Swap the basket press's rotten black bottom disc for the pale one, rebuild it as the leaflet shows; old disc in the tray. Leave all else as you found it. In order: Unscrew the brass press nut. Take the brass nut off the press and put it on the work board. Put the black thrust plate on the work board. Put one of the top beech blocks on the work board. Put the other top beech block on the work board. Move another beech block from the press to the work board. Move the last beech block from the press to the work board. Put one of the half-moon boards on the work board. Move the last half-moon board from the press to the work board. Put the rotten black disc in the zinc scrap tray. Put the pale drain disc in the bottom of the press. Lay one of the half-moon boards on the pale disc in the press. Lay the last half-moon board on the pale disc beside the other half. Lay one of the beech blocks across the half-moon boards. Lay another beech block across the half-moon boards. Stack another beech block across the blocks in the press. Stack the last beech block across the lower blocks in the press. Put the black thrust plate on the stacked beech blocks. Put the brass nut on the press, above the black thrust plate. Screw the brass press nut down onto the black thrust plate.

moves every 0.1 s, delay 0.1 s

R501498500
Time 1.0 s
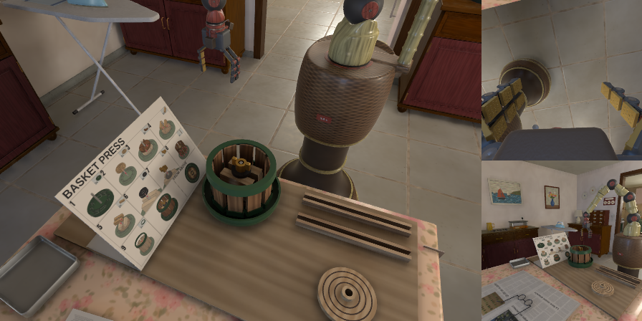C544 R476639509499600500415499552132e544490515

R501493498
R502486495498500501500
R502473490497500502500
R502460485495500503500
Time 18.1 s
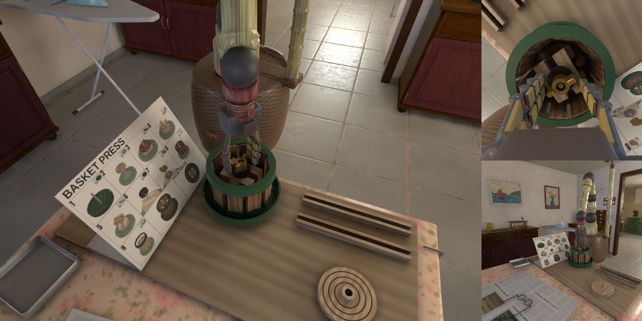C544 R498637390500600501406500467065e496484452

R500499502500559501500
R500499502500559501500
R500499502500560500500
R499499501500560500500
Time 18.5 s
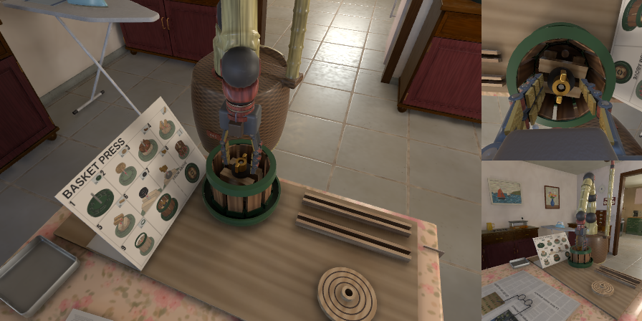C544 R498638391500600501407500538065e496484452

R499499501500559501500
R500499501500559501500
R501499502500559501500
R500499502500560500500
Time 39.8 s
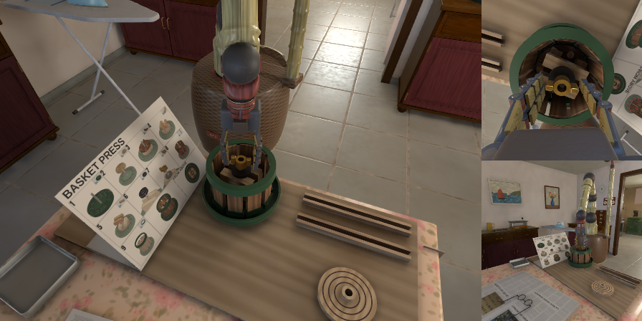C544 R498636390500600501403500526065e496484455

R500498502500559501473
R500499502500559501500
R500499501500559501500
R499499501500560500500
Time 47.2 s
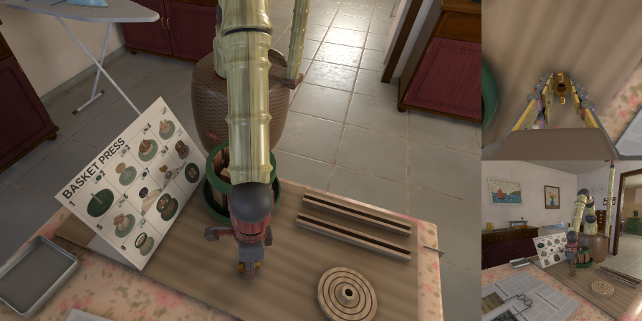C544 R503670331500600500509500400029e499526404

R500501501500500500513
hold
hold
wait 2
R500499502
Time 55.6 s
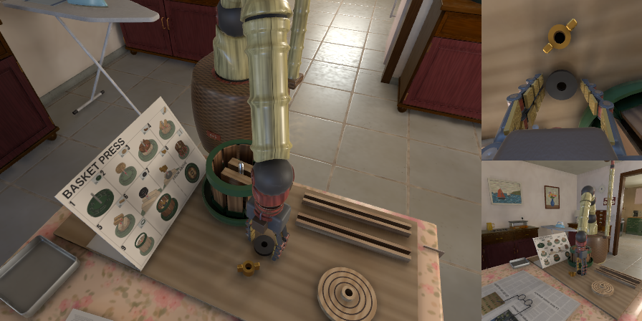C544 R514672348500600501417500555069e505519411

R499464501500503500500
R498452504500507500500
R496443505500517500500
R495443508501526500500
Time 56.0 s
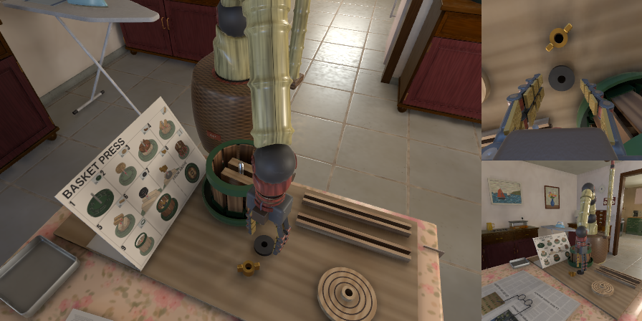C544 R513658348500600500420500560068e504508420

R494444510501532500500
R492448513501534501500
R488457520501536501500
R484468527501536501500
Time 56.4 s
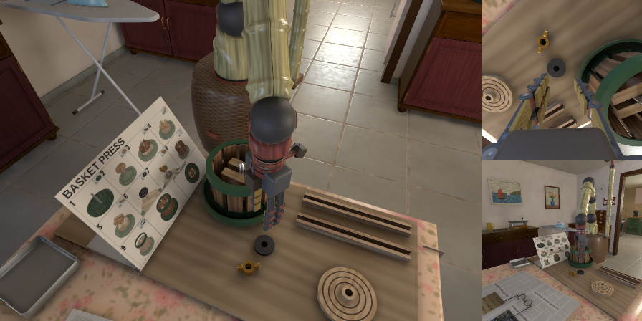C544 R511639352501600500448500586041e502498429

R479482537501536500500
R475491544501535500500
R473497548501535500500
R473499549501535501500
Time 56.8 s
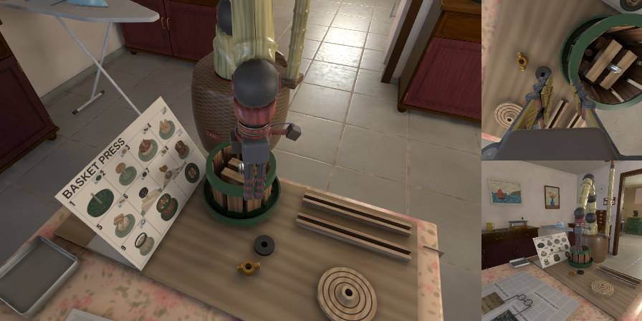C544 R502630367501600500502500600032e497487445

R475500545501532501500
R478500539500527501500
R484500528501519501500
R490500518501512501500
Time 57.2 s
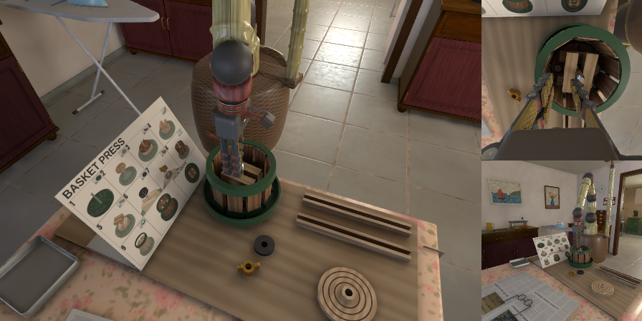C544 R493631383501600500540500592032e494484453

R496499508
R499499503500502500500
hold
R499498502
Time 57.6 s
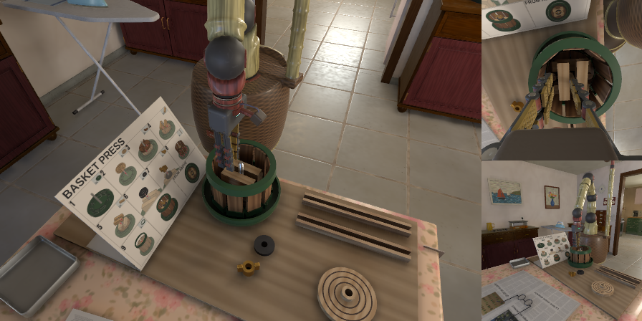C544 R491631387501600500550499587032e493483456

hold
hold
R500504502
R501511503500499500500
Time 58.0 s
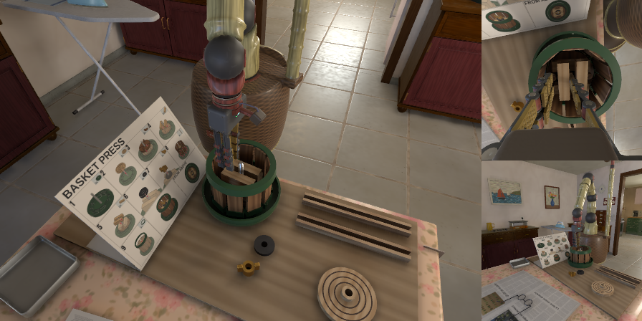C544 R491631387501600500550499587032e493483456

R501522504
R500528503
R500526503
R500520502
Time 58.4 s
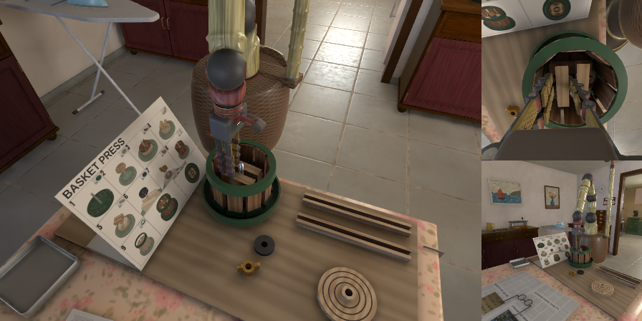C544 R491641388501600501549499587032e493488449

R500513502
R500509502
hold
R500500501
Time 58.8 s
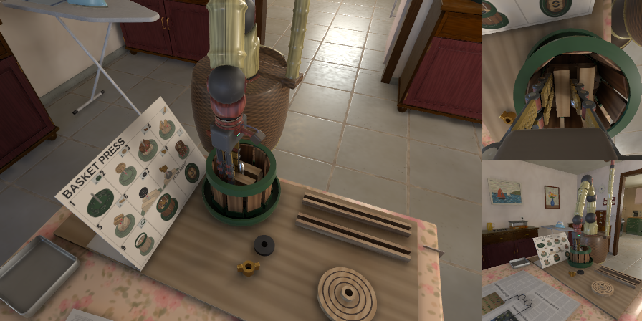C544 R491646388501600501549499587032e493490446

hold
R500499502500500500486
hold
hold
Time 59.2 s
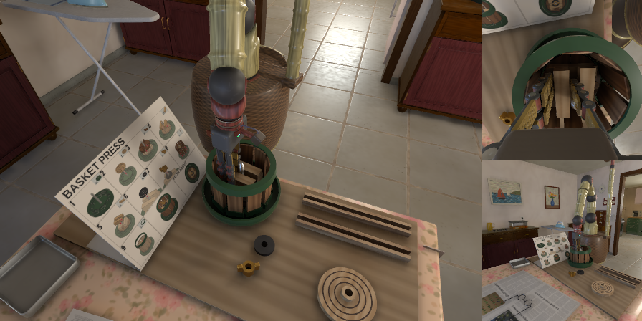C544 R491647388501600501549499587032e493490446

R499498501
hold
hold
hold
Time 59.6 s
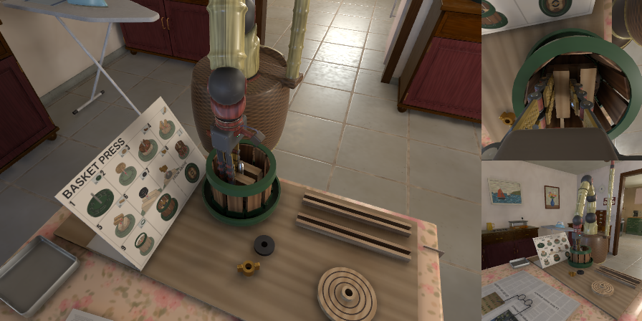C544 R491647388501600501549499587027e493490445

hold
hold
hold
R500491501
R499481500
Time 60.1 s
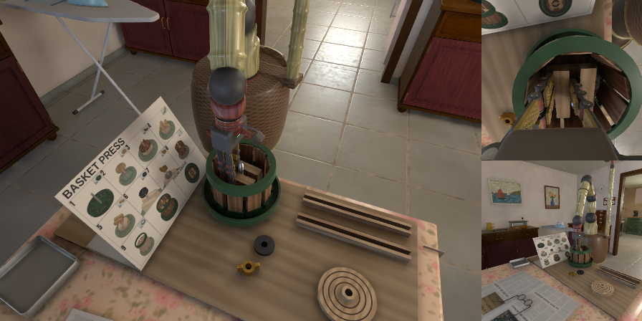C544 R491647388501600501549499587026e493490445

R499465500
R499453500
R502449495500499500500
R506455488501498500500
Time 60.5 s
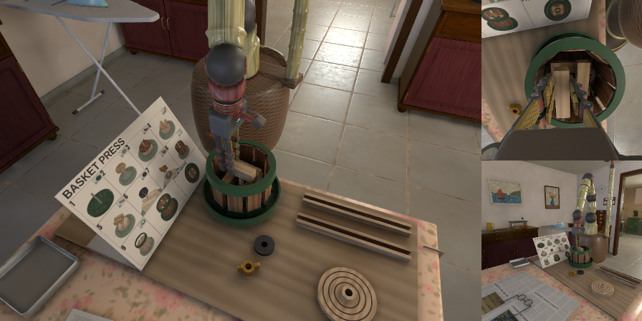C544 R491630387501600500549500587026e493482457

R514473472501495500500
R521488457501493500500
R526500449500492500500
R527502448499491500500
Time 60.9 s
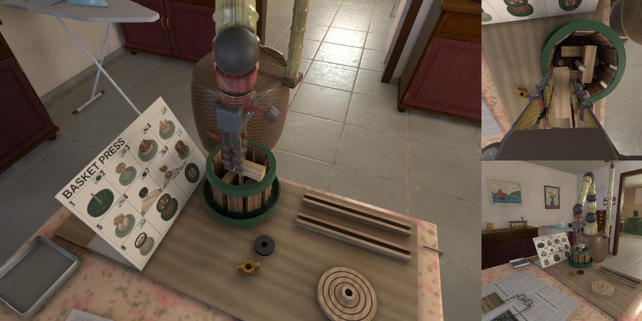C544 R497623375500600502543498590026e495483453

R527502450498491499500
R526503450498491499500
R525511451499491499500
R524520453499491499500
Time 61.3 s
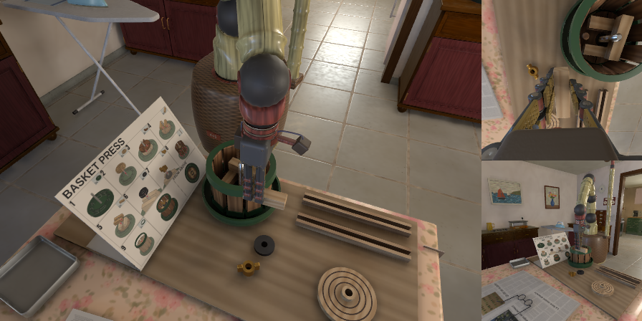C544 R508625353500600501531499595026e500490438

R522532458499491499500
R520539464498490499500
R517544468498491499500
R516545471498491499500
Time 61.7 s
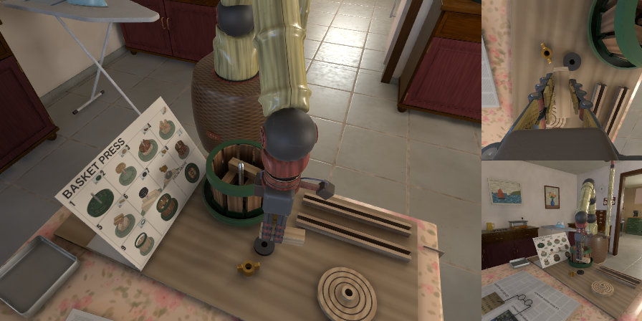C544 R518641335500600502517498599026e506508417

R513548476499493500500
R509550483499495500500
R504545492
R501535499498499499500
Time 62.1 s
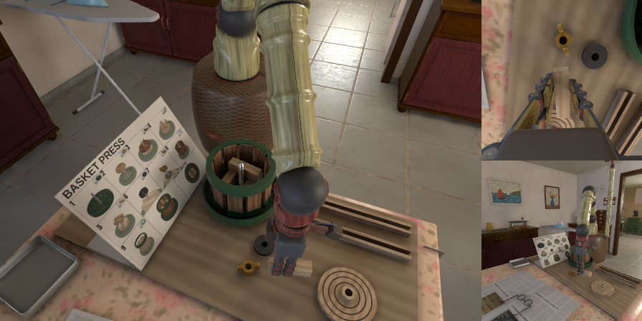C544 R522661326500600502510498600026e509524405

R499521502
R499512503499500500510
R499504502499500500508
R500501501
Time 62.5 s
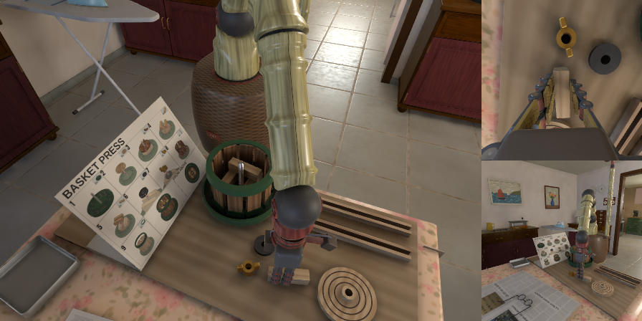C544 R522668327500600501509499600026e509527404

hold
hold
hold
hold
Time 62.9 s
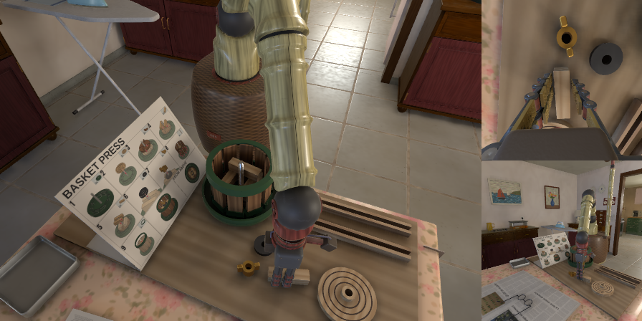C544 R522668326500600500509500600034e509528403

hold
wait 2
R499497502
hold
hold
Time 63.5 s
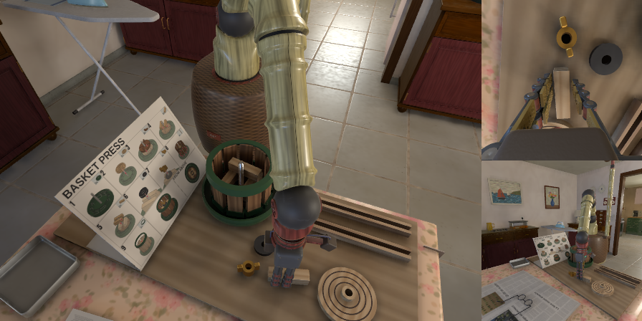C544 R522668327500600500509500600034e509528404

R500498501
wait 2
R500489501
R499478502500499500497
R499463504500496500500
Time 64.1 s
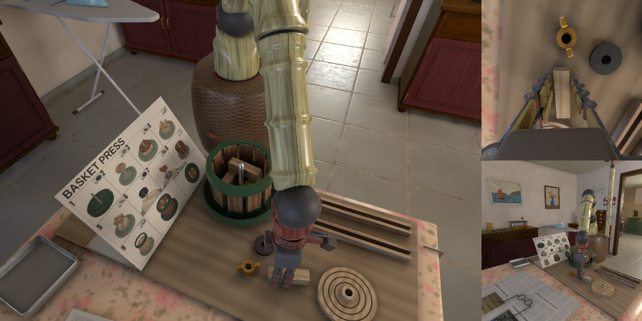C544 R522667327500600501509499600034e509527404

R497457509500490500500
R496458515500480499500
R494466523501471499500
R493471527501465500500
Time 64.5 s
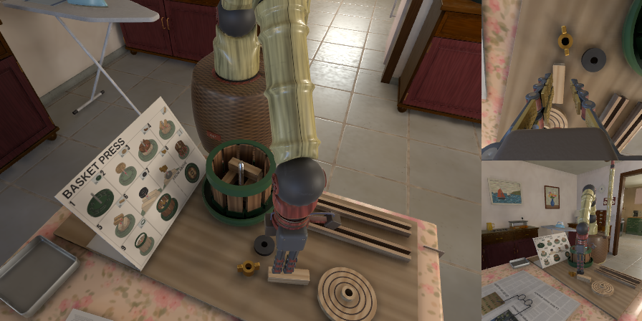C544 R521652329500600500495500600031e508516411

R493472528500463500500
R493473528500462500500
R492473529501462500500
R492473528501462500500
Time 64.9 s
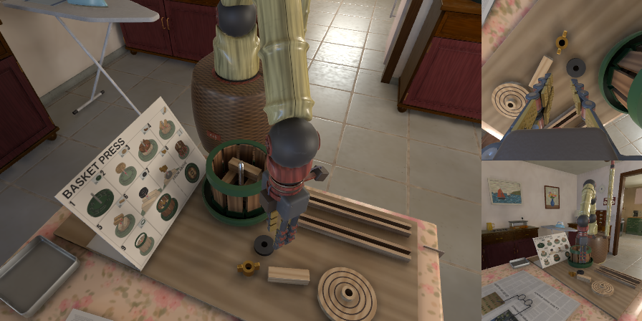C544 R518640341500600500442500581031e505502423

R492474529501463499500
R492478530500463499500
R492483532500462500500
R492489534500462500500
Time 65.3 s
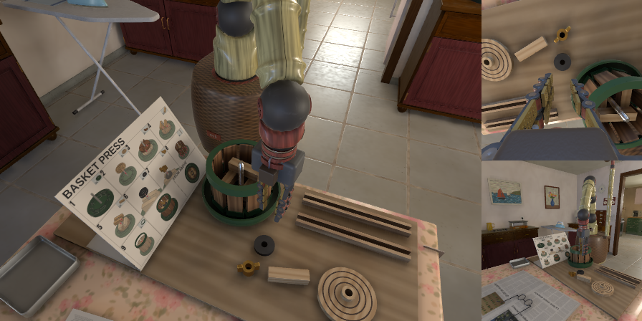C544 R515632351501600500412501547031e503495432

R491494536501462500500
R490498538501463500500
R490499538500463500500
R491500539500462500500
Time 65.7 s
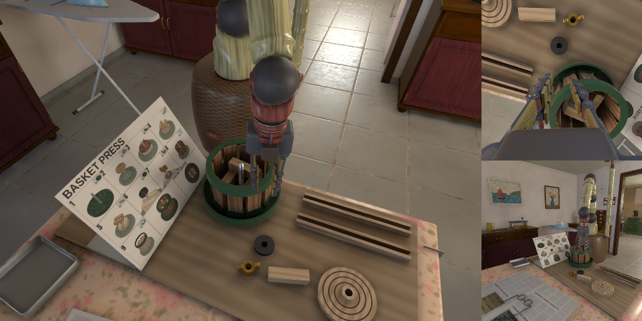C544 R512630365500600500400500496031e502489442

R491499538500462500500
R490500538501462500500
R490500537501463500500
R491499534501466500500
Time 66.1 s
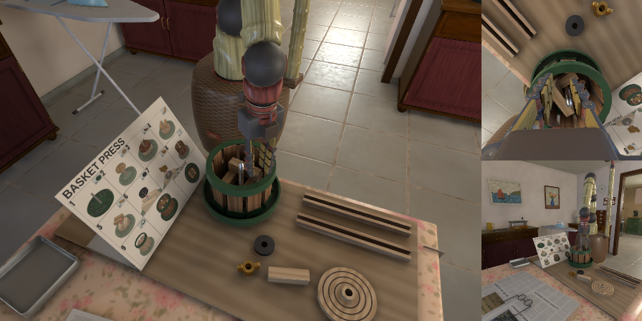C544 R508630380500600500416500446031e500485452

R492499531500470500500
R494499523500478500500
R497499515500486500500
R499498507501493500500
